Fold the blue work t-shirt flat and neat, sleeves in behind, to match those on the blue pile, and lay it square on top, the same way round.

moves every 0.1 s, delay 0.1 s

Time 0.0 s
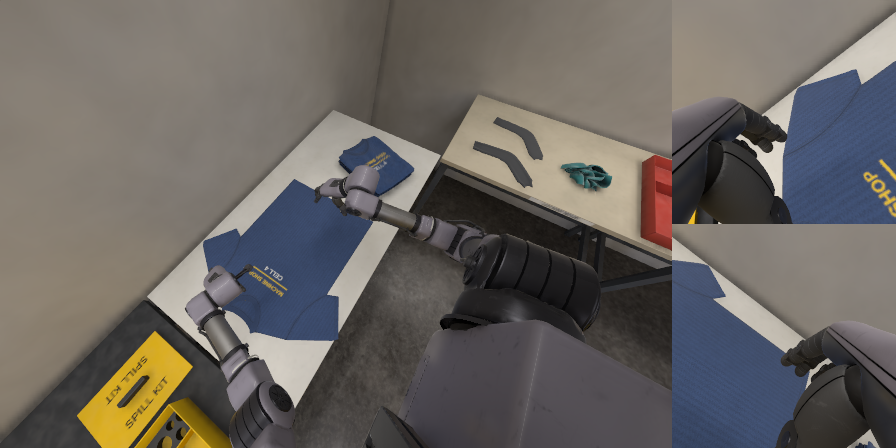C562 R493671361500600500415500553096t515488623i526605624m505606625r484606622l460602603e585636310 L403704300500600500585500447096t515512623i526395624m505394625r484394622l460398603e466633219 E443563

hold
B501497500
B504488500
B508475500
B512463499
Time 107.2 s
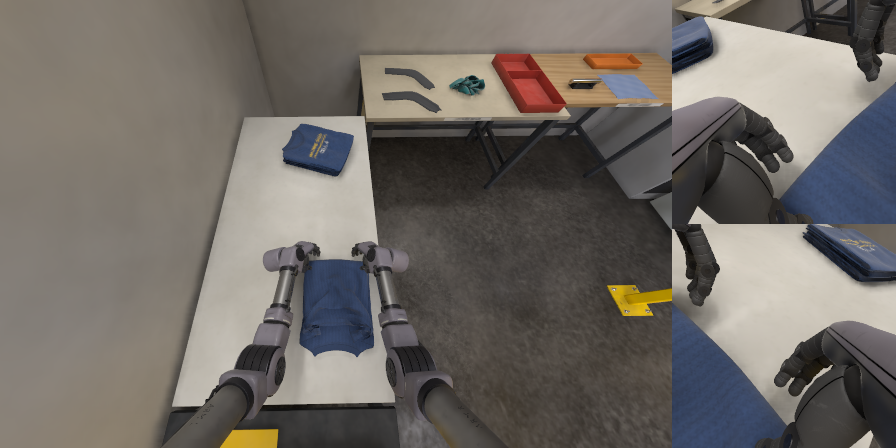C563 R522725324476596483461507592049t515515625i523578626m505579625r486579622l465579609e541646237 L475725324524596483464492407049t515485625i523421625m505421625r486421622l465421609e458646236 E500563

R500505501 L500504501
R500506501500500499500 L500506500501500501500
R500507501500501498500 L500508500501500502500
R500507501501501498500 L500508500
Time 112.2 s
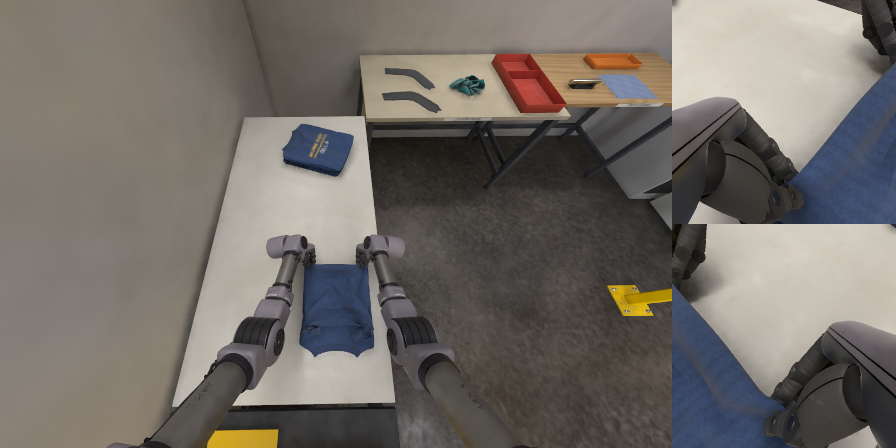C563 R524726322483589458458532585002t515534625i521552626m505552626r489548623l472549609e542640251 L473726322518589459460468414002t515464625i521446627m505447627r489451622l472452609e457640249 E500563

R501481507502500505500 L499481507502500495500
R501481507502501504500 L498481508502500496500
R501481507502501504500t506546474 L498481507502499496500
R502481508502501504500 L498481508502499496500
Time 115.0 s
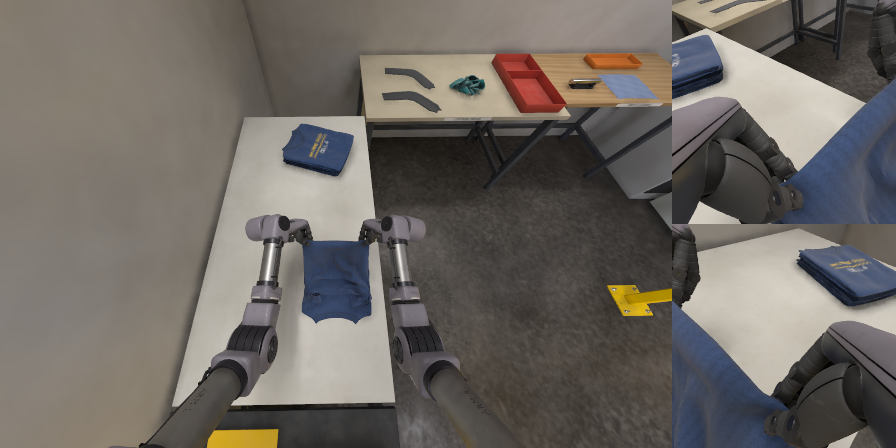C563 R524695335467590473458512590002t515535625i521553626m505552626r489548623l472549609e546642248 L472695335534590473461488409002t515464625i521446627m505447627r489451622l472452609e454642246 E500563

R500475508503501500500 L499475508503499499500
R500473509504501501500 L499473510504498500500
R501472510504501501500 L499472510504499500500
R501473509503501500500 L500473509503499499500
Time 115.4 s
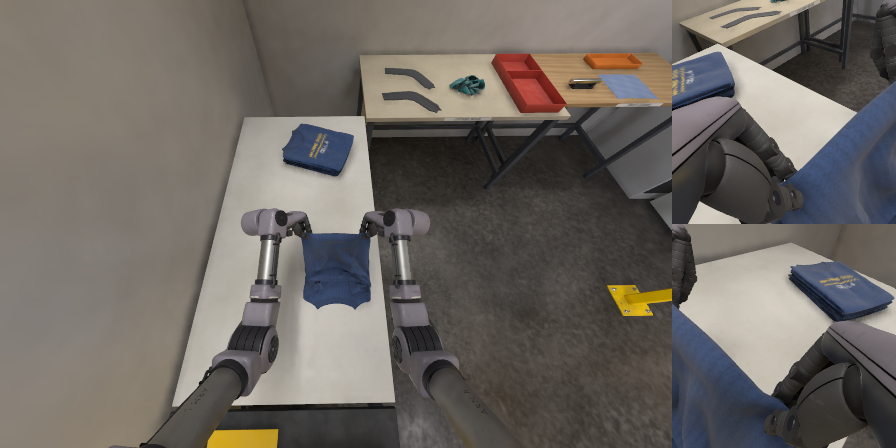C563 R524685339466591478459507591002t515535625i521553626m505552626r489549623l472549609e545642248 L472685338535591479462493408002t515464625i521445627m505447627r489451622l472452609e454642247 E500563

R500472510503501500500 L499473509503499499500
R500473509503501501500 L499473509504499500500
R501473509504501501500 L500473509504499500500
R501472509504501500500 L500472510503499500500
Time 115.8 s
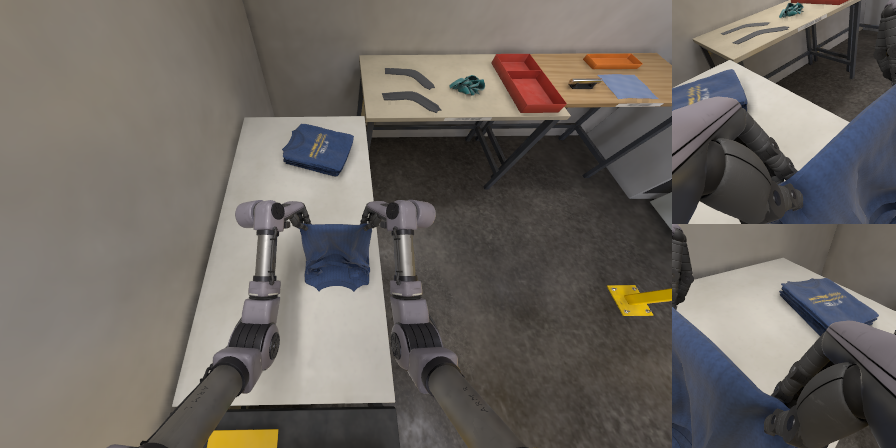C563 R524674343465592483461502592002t515535625i521553627m505552626r489549623l472549609e544640251 L472674342535592484464498407002t515463625i521445627m505447627r489451622l472452609e455640249 E500563

R500473510503501500500 L499473510503499500500
R500473510503501500500 L499473509503499500500
R501473509503501500500 L500473509503499500500
R501472509503501500500 L500473510503499500500
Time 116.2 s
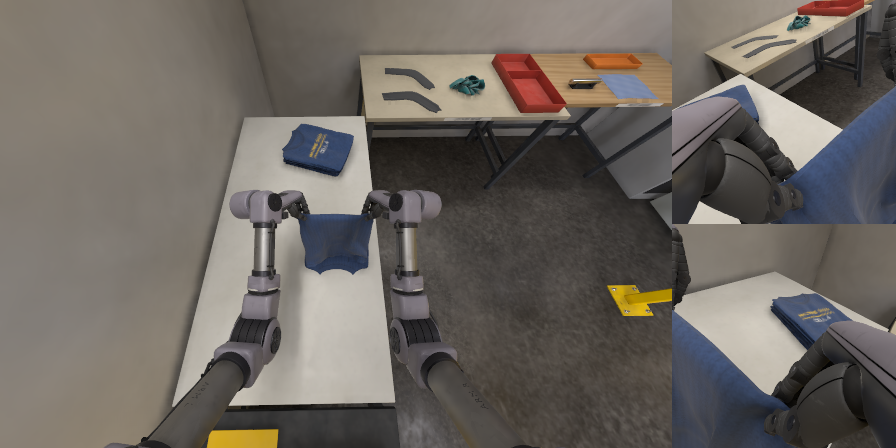C563 R524663347465593488463498593002t515536625i521554627m505553626r489549623l472549609e543638254 L472663346535593489465502406002t515463625i521445627m505447627r489451622l472452609e455638253 E500563

R500472510503501500500 L499473510503499500500
R500472510503501500500 L499473510503499500500
R501473510503501500500 L499472509503499500500
R501473509503501499500 L500473509503499500500
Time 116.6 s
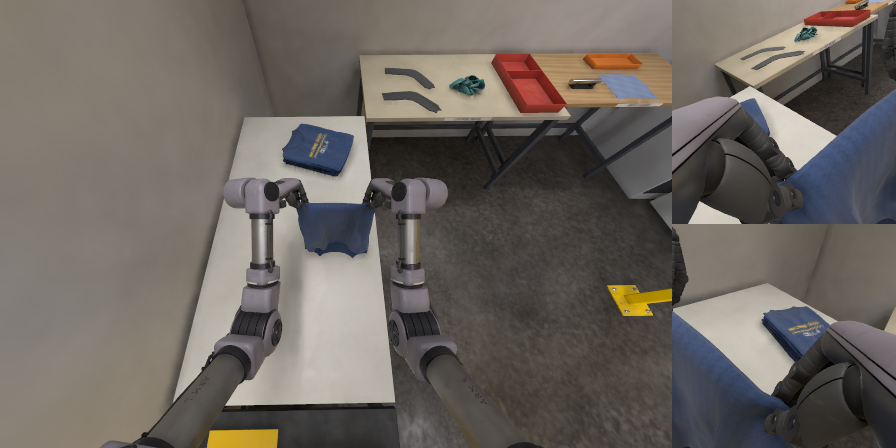C563 R524653350465593492464495593002t515536625i521554627m505553627r489549623l472549609e542636257 L472653350535593493467506406002t515463625i521445627m505447627r489451622l472452609e456636256 E500563

R501474509503501499500 L500474509503499500500
R500475509503501500500 L499476509503499501500
R500478508502501500500 L499479508502499501500
R500480507502501500500 L500480507502499500500
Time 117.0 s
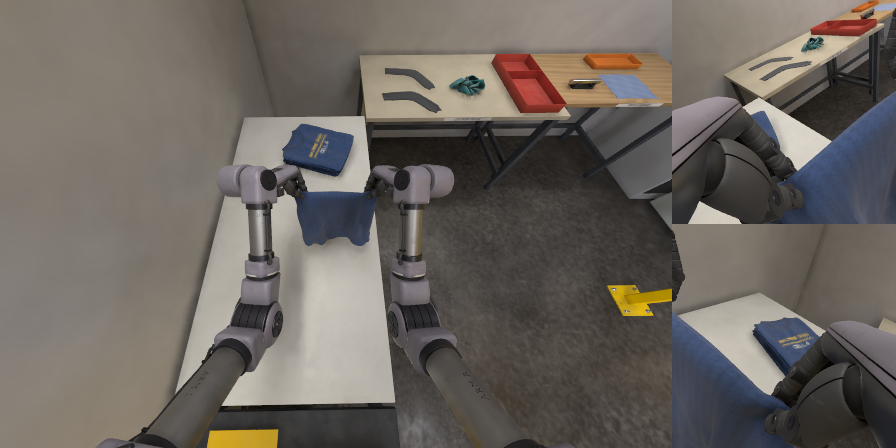C563 R524643354465594496465491593002t515536625i521554627m505553627r489549623l472549609e542633261 L471643354535594497468509406002t515463625i521445627m505447627r489451622l472452609e457633260 E500563

R500483506502501500500 L500483506502499500500
R501486504 L500487504
R501489503501500499500 L500489504
R501492503501500499500 L499492503501500500500
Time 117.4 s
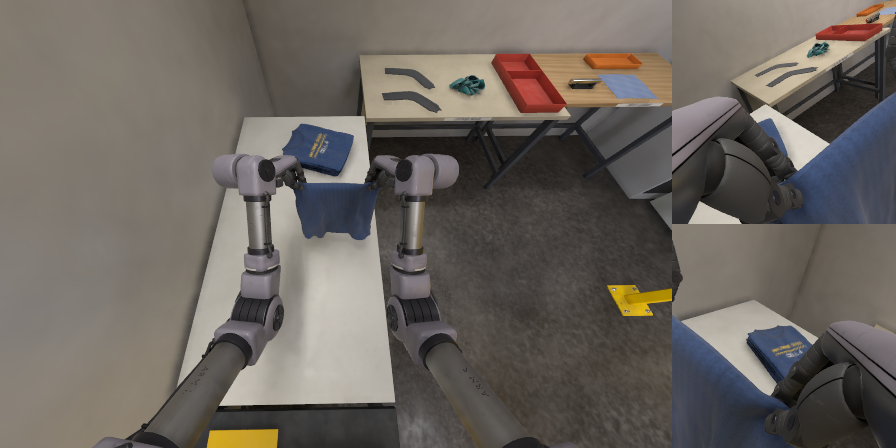C563 R524636357465594499466489594002t515536625i521554627m505553627r489549623l472549609e541630264 L471636356535594500469511406002t515463625i521445627m505447627r489451622l472452609e457630263 E500563

R500496502 L499496502
hold
hold
hold
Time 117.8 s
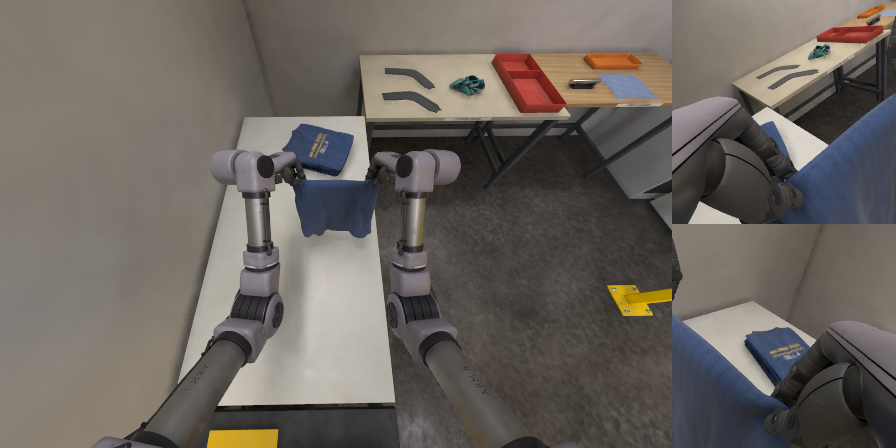C563 R524634358466594499466489593002t515536625i521554627m505553627r489549623l472549609e541629265 L471634357534594501469512406002t515463625i521445627m505447627r489451622l472452609e457629264 E500563

hold
hold
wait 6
R501498500 L500498500
R501493500e501494500 L500493500e500494500
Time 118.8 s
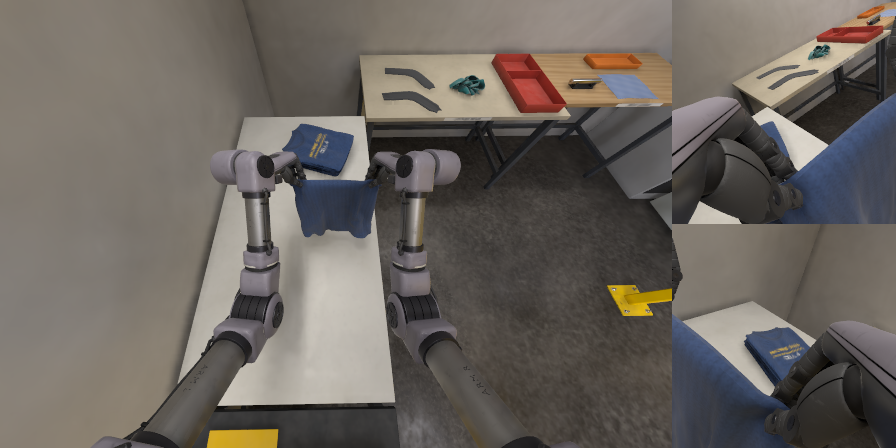C563 R524634357466594499466489593002t515536625i521554627m505553627r489549623l472549609e541629265 L471634357534594501469512406002t515463625i521445627m505447627r489451622l472452609e457629264 E500563

R501486501e501487500 L499486500e500486500
R500481501e501481499 L499481501e500481500
R500483500e500483499 L499483500e500482500
R500490500e500489499 L500490500e500489500
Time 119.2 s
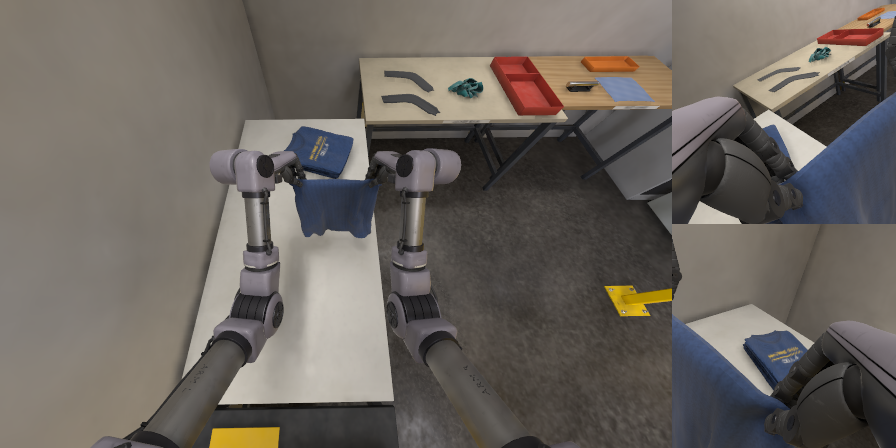C563 R524634358466594499466488593002t515536625i521554627m505553627r489549623l472549609e541629265 L471634357534594501469512406002t515463625i521445627m505447627r489451622l472452609e457629264 E500563

R501496500
hold
hold
hold
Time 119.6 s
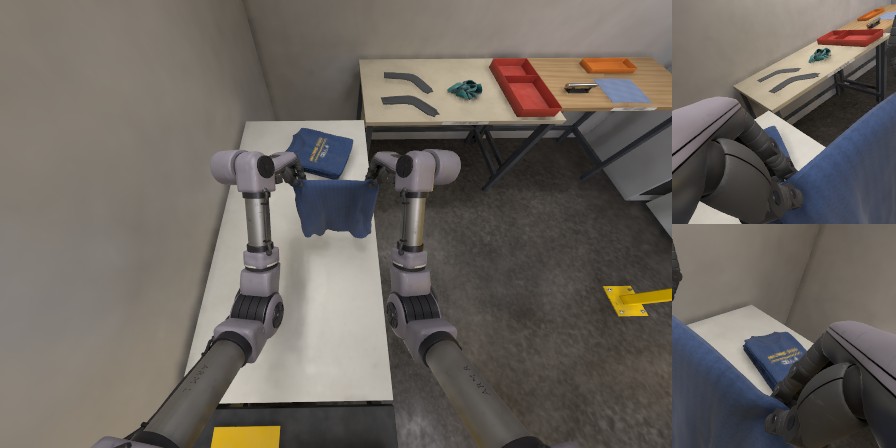C563 R524634358466594499466489593002t515536625i521554627m505553627r489549623l472549609e541629265 L471634357534594501469512406002t515463625i521445627m505447627r489451622l472452609e457629264 E500563

L499499500
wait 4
B501499501
B503496503
B506492506
B508488509
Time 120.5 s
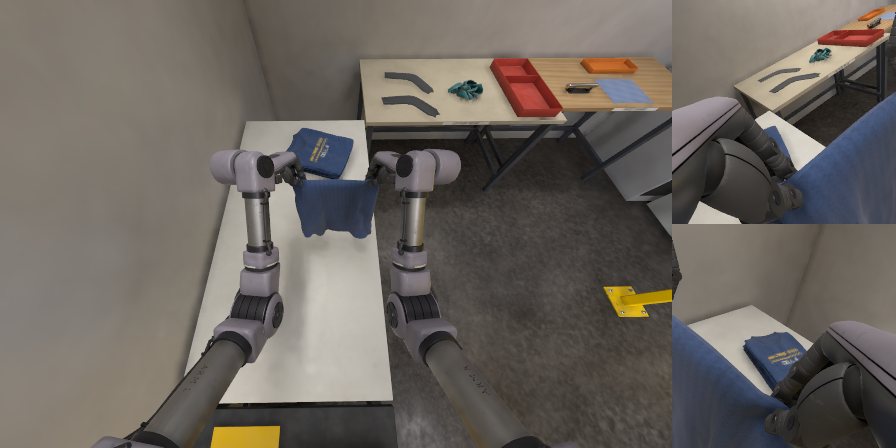C563 R524634358466594499466489593002t515536625i521554627m505553627r489549623l472549609e541629265 L471634357534594501469512406002t515463625i521445627m505447627r489451622l472452609e457629264 E500563

B511484512
B513481515
B515478517
B518474519
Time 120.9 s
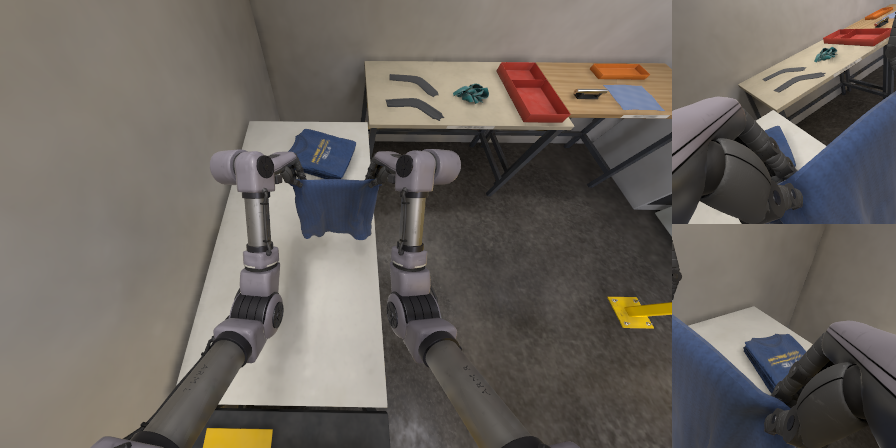C563 R524634358466594499466489593002t515536625i521554627m505553627r489549623l472549609e542629266 L471634357535594501469512406002t515463625i521445627m505447627r489450622l472452609e458629264 E500563

B521470522
B523467525
B525464528
B527461530
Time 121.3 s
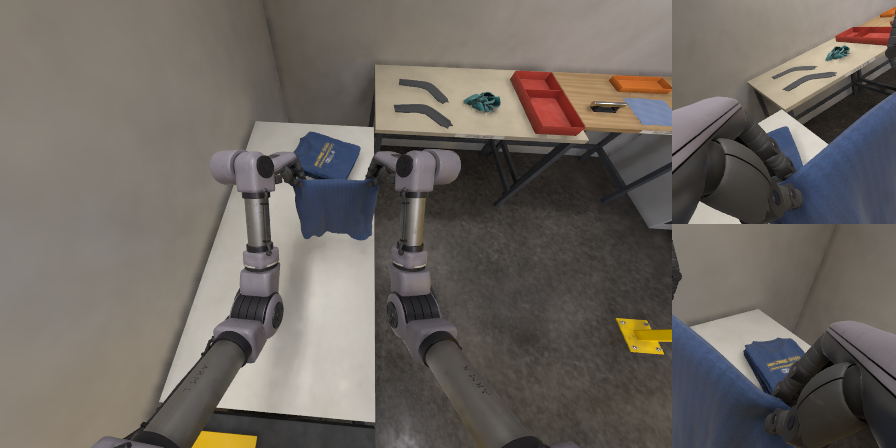C563 R524634358466594499466489593002t515536625i521554627m505553627r489549623l472549609e542629267 L471634357535594501469512406002t515463625i521445627m505447627r489450623l472452609e458629265 E500563

B529458532
B531456534
B533454536
B535451538
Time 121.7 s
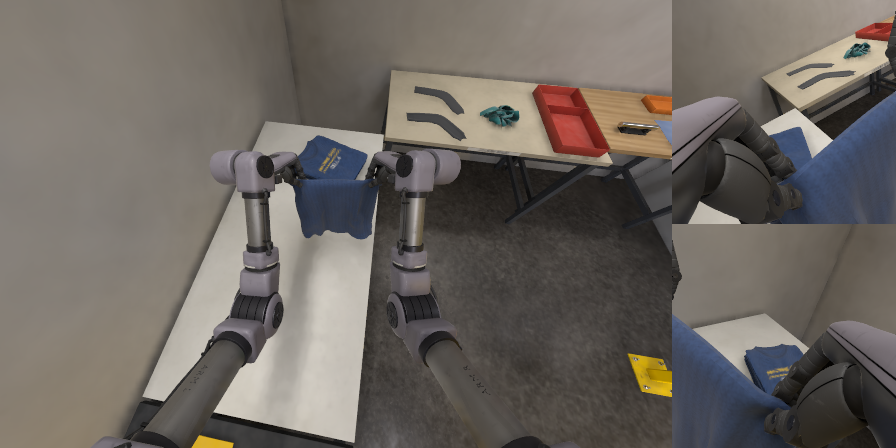C563 R524634358466594499466489594002t516536625i521554627m505553627r489549623l472549609e542629267 L471634357535594501469512406002t515463625i521445627m505447627r489450623l472452609e459629265 E500563

B537449539
B538447541
B540445543
R500500500 B541443545
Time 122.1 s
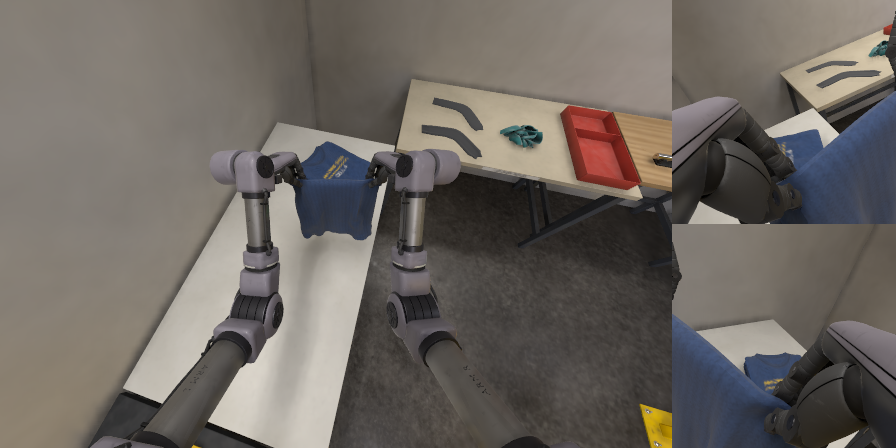C563 R524634358466594499466489594002t516536625i521554627m505553627r489549623l472549609e541629265 L471634357535594501469512406002t514463625i521445627m505446627r489450623l472452609e457629264 E500563

B542441545
B544439547
B545439547
B545438549
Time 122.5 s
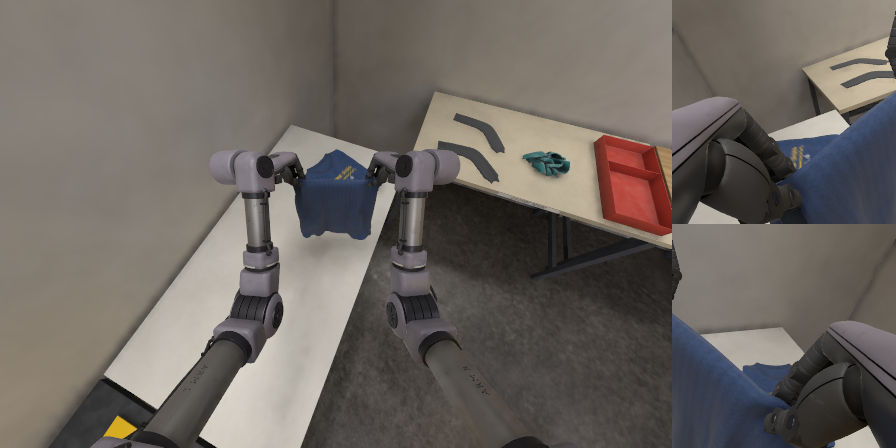C563 R524634358466594499466489594002t516536625i521554627m505553626r489549623l472549609e543629268 L471634357535594501469512406002t514463624i521445627m505446628r489450623l472452609e459629265 E500563

Lr501508496 B545438549
B546436550
B546437549
B547436550
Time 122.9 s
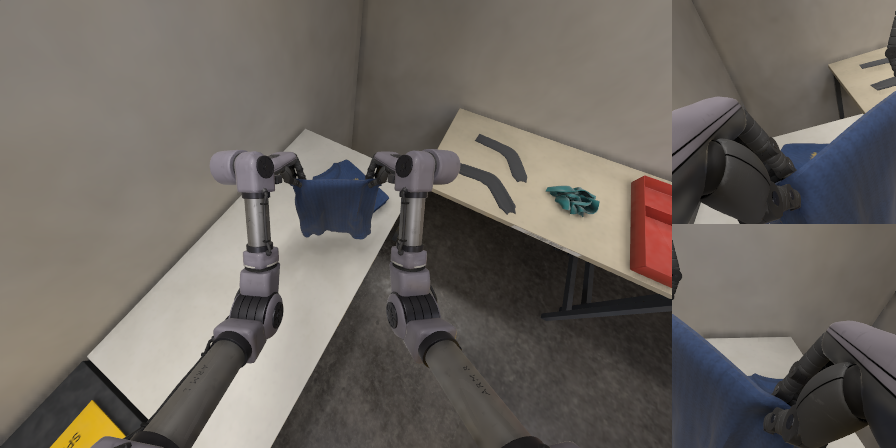C563 R524634358466594499466489593002t516536625i521554627m505552626r489549623l472549609e543629268 L471634357535594501469512406002t513463624i521445627m505446628r489451622l472452609e459629265 E500563

B548435550
B547436549
B546437549
B545437549
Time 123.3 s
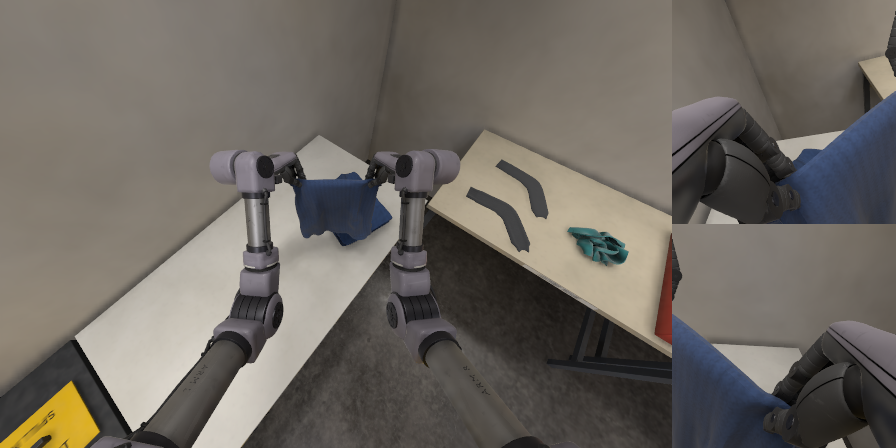C563 R524634358466594499466489593002t517536625i521554627m505552626r489548623l472549609e543629268 L471634357535594501469512406002t513463624i521445627m505446628r489451622l472452609e459629265 E500563

B544439547
B544439548
B543442546
Lm500517490 B542443545
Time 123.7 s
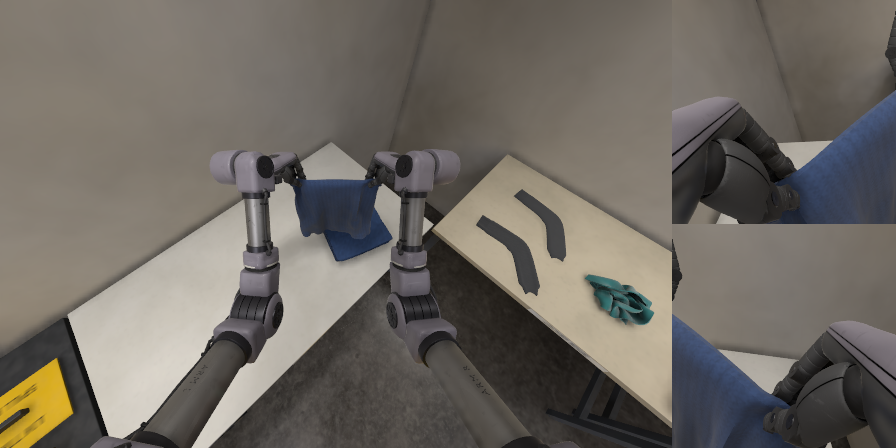C563 R524634358466594499466489593002t517536625i521554627m505552626r489548623l472549609e542629268 L471634357535594501469512406002t512463624i521445627m505446628r489451622l472452609e459629265 E500563

B541443543
B539445542
B538447541
B535450539
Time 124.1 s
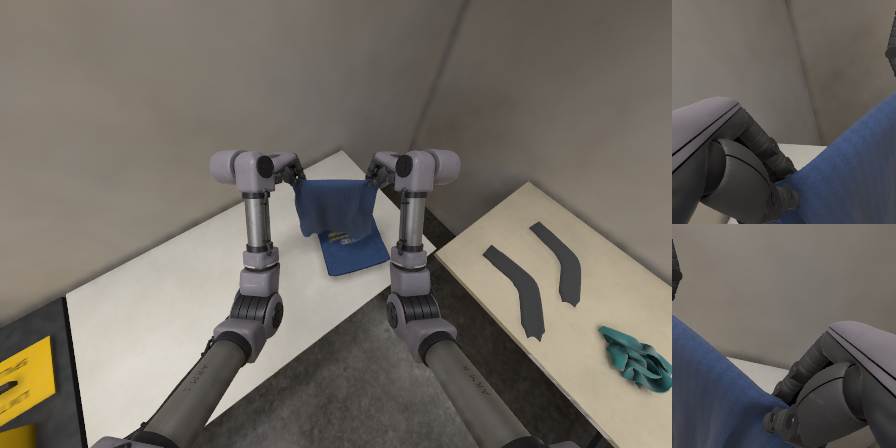C563 R524634358466594499466489593001t517536625i521554627m505552626r489548623l472549609e542629267 L472634357535594501469512406002t512462624i521445627m505446628r489451622l472452609e459629265 E500563

B534452537
B532455535
B530459532
B528460531
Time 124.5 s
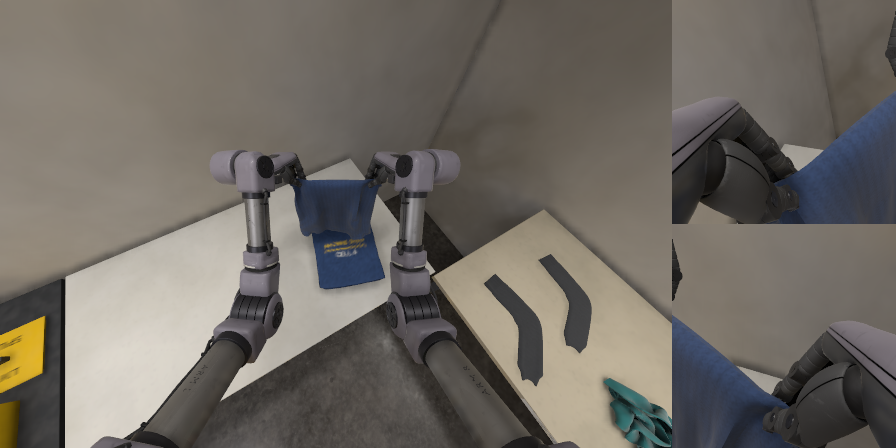C563 R524634358466594499466489593001t517537625i521554627m505552626r489548622l472549609e542629267 L471634357535594501469512406002t512462624i521445627m505445628r489451622l472452609e458629265 E500563

B526462529
B523466525
B521470523
Rt504544475 B519473521
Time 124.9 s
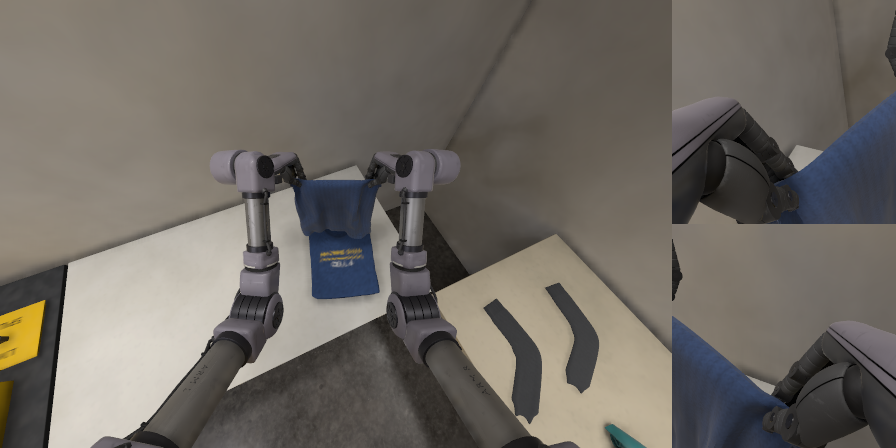C563 R524634358466594499466489593001t517537625i521554627m505552626r489548622l472549609e542629266 L471634357535594501469512406002t512462624i521445627m505445628r489451622l472452609e458629264 E500563

B516477518
B514480515
B511483513
B509486511
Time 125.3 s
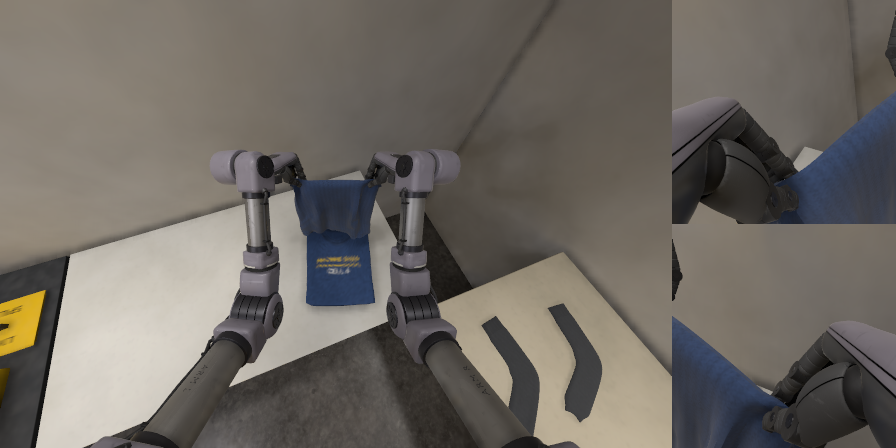C563 R524634358466594499466489593001t518537625i521554627m505552626r489548622l472549609e541629266 L471634357535594501469512406002t511462624i521445627m505445628r489451622l472452609e458629264 E500563

B506491507
B504494504
hold
hold
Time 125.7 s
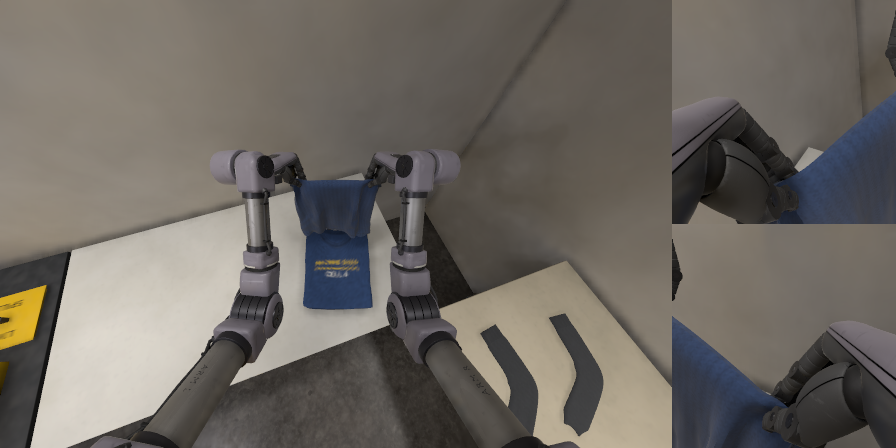C563 R524634358466594499466488593001t518537625i521554627m505552626r489548622l472549609e541629265 L471634357535594501469512406002t511462624i521445627m505445628r489451622l472452609e457629264 E500563

hold
hold
hold
R500500500 L500500500
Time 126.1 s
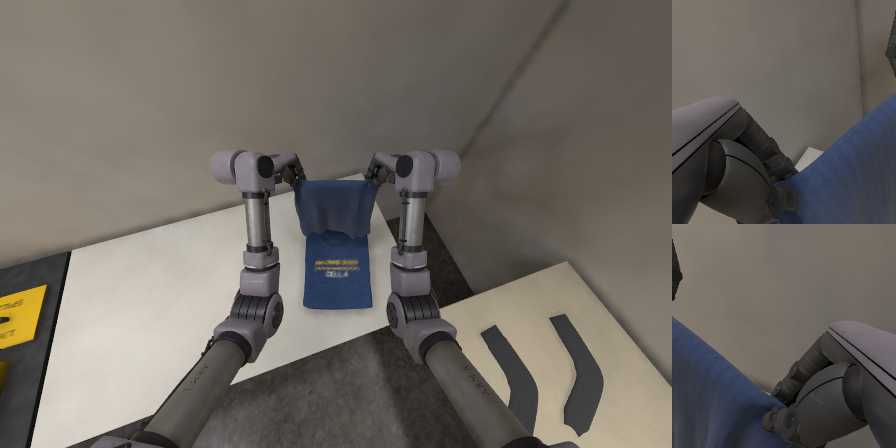C563 R524634358466594499466488593001t518537625i521554627m505552626r489548622l472549609e541629265 L471634357535594501469512406002t511462624i521445627m505445628r489451622l472452609e457629264 E500563

hold
hold
hold
hold
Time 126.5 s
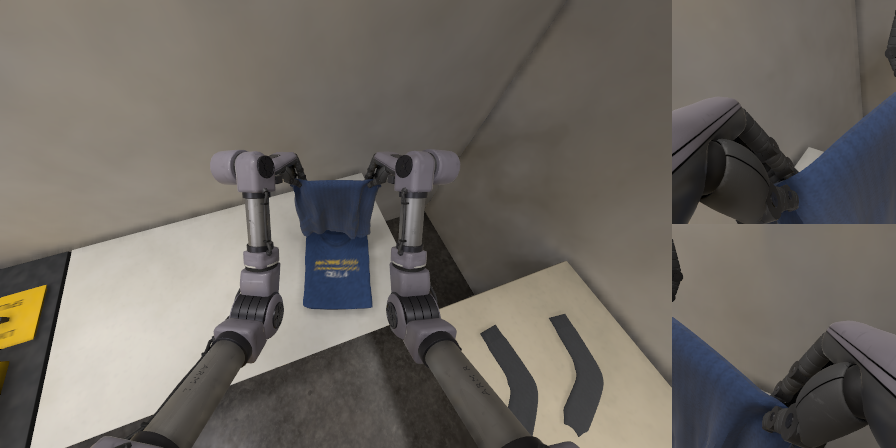C563 R524634358466594499466488593001t518537625i521554627m505552626r489548622l472549609e541629265 L472634357535594501469512406002t511462624i521445627m505445628r489451622l472452609e457629264 E500563

hold
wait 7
R501500502 L500500502
R501500504501500500500 L500500504501500500500
R501499507502501500500 L500499507502499500500
